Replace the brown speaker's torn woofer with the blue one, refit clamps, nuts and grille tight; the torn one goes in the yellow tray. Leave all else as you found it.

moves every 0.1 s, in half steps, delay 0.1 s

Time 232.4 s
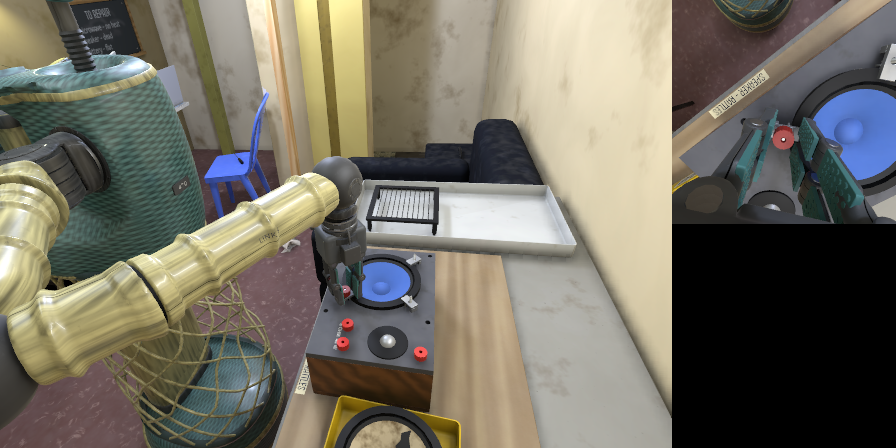C534 R495629386500600500581500559026e411568300

R500498504500402500500
R500500502500434500500
R500500500500472500500
hold
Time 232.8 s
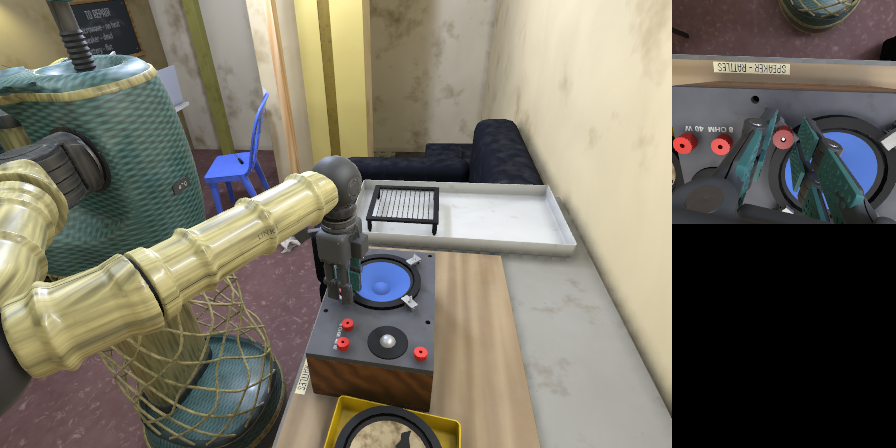C534 R495629386500600500544500590026e411566300

Re504570500
Re504570500
Re504570500
Re504570500
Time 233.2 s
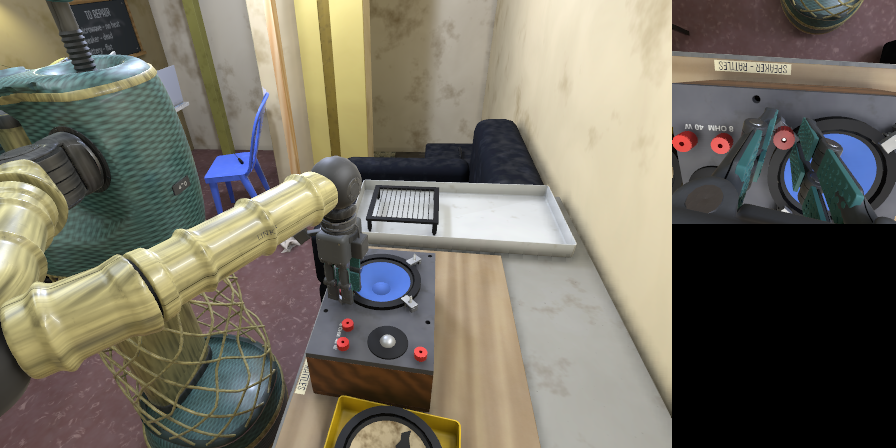C534 R495629386500600500544500590026e411566300

hold
hold
R500500502500500500473
hold
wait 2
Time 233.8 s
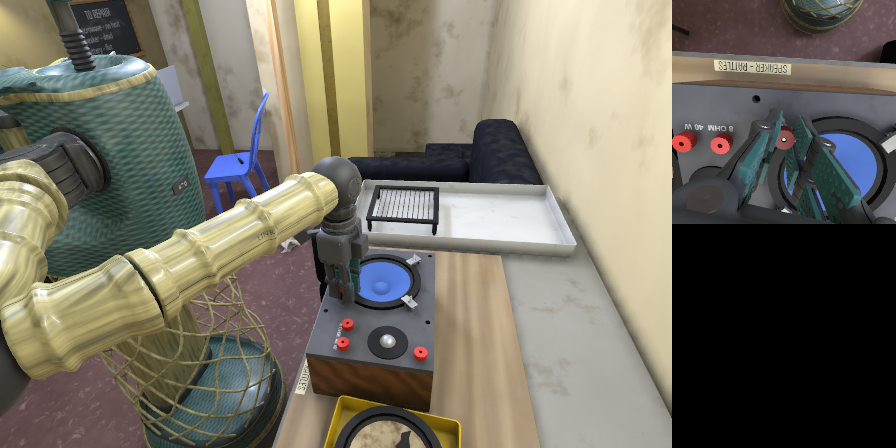C534 R495629386500600500544500590016e411566300

R500498502500502502500
R500498502500534502500
R500498502500576500500e500498500
R500498502500598500500
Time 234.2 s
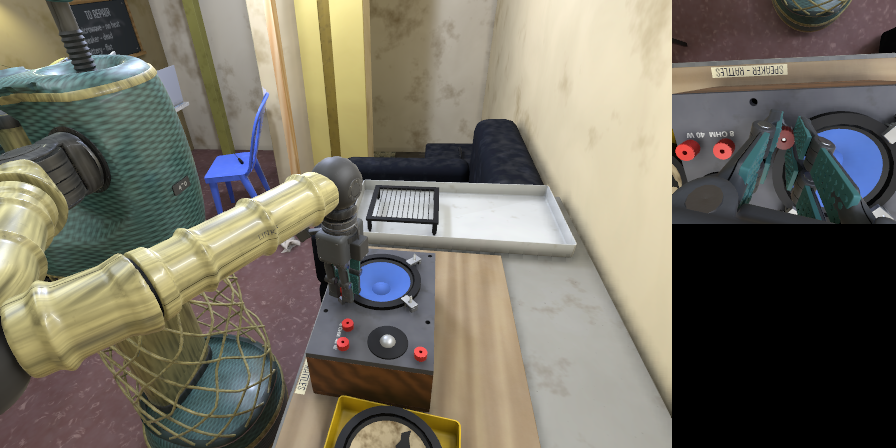C534 R495629386500600500559500581015e411566300

R500498502500600500500e500498500
R500498502498600500500e498500498
R500498502498602500500
R500498502498600500500e498496498
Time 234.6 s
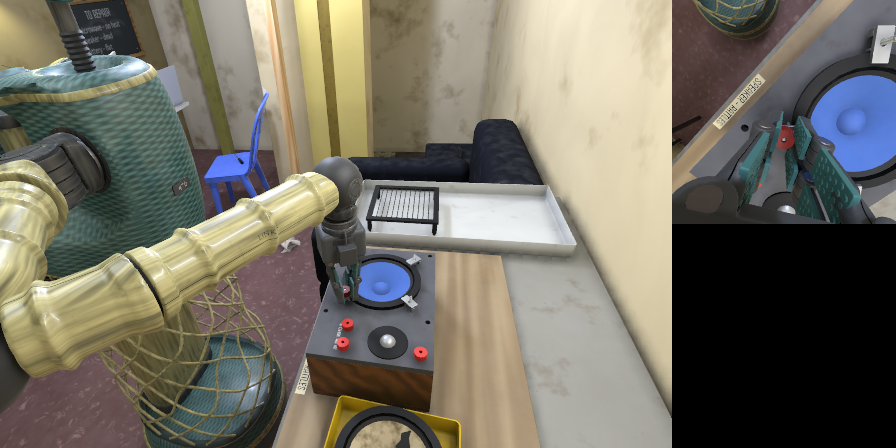C534 R495629386500600500598500519015e411566300

R500498502498602500500
R500498502498602500500e498498498
R500498502498602500500
R500498502498600500500e500494500
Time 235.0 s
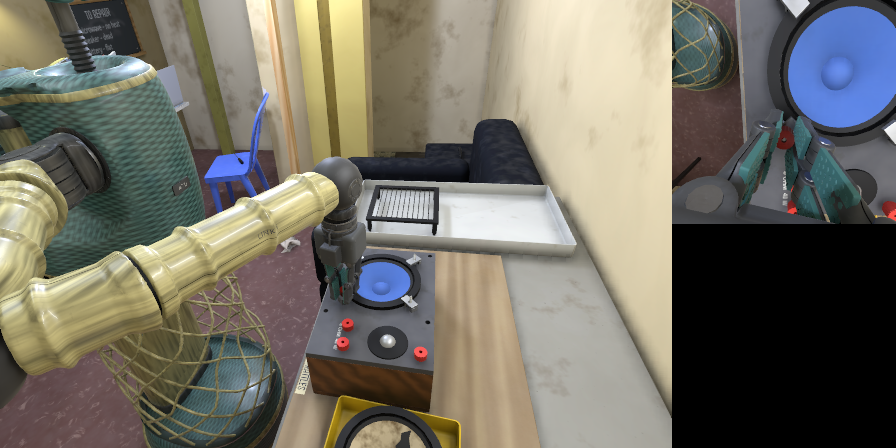C534 R495629386500600500584500446015e411565300

R500498502498600500500e504498502
R500498502498602500500
R500498502498602500500e500494500
R500498502498602500500
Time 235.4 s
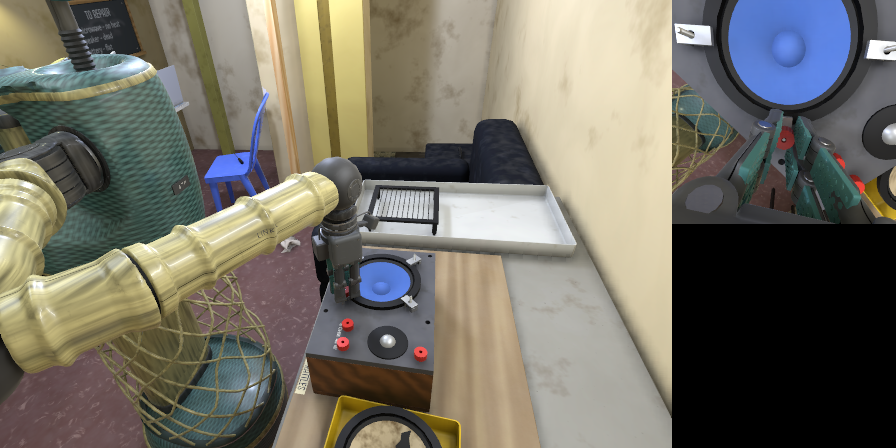C534 R495629386500600501524500403015e411564300

R500498502498600500500e500498500
R500498502498600502500
R500498502498602502500e502496500
R500498502498602502500
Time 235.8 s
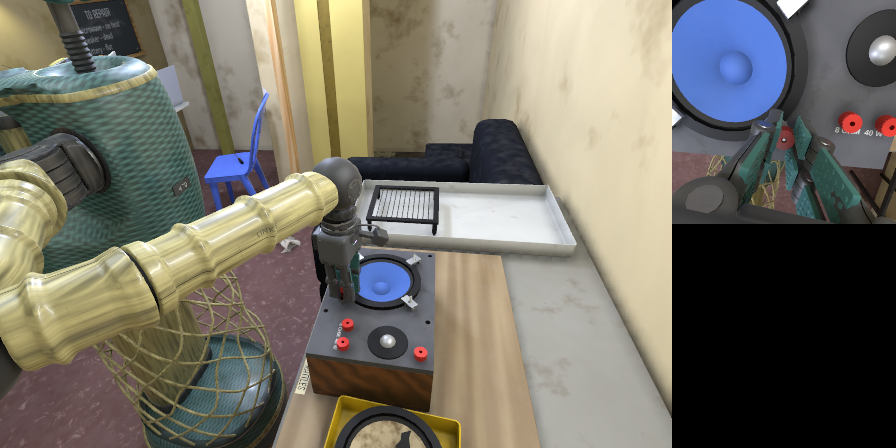C534 R495630386500600501452501413015e411563300

R500498502498600502500e504496502
R500498502498600502500
R500498502498602502500e504496502
R500498502498602502500
